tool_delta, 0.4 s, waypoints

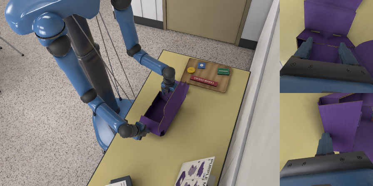R -101 1342 678, 44 81 38, 42 -56 71, 0. L 51 1344 932, 1 100 -1, 86 -1 -51, 74. Base. Camera 2189, -9 81 58, 99 11 0

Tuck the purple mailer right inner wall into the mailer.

R500528513486478504500 L501500513502500500502 B500500500
